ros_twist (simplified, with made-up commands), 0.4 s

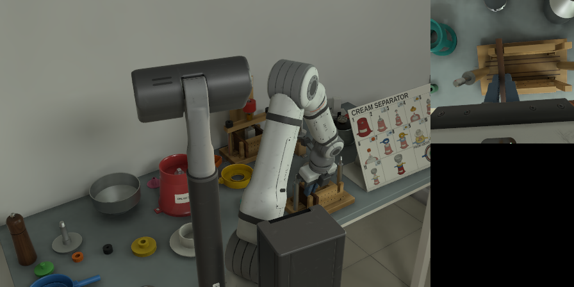R 378 -340 87, 30 5 -95, 16 -99 0, 9. Base. Camera -739 355 1065, 81 -28 -52, -36 -93 -6

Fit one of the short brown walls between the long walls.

twist: {linear: {x: 0.001, y: 0.000, z: -0.002}, angular: {x: 0.00, y: 0.00, z: 0.00}}
gripper: {position: 0.023}
cmd_vel: {linear: {x: 0.000, y: 0.000}, angular: {z: 0.000}}
